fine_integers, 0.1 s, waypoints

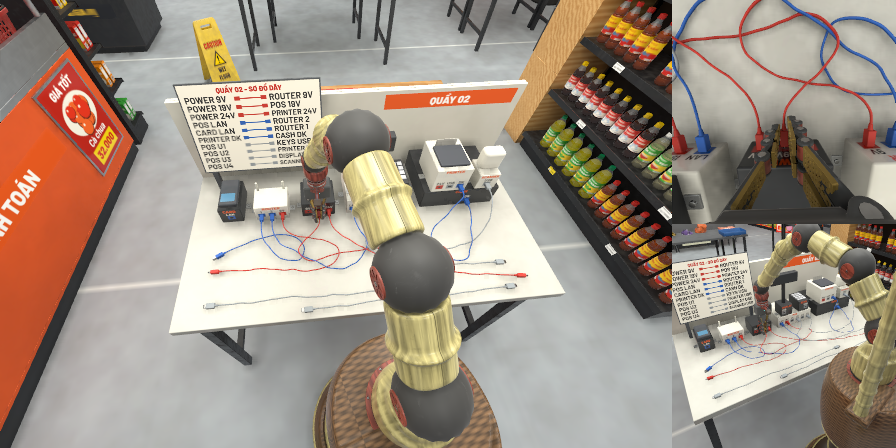R 693 -21 846, -1 0 -100, 26 97 0, 12. Base. Camera 45 166 1734, 54 -21 -82, -36 -93 0
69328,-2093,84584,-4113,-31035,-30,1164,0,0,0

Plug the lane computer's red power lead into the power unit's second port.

70625,-2377,84732,-4043,-31204,-20,0,77,39,-1
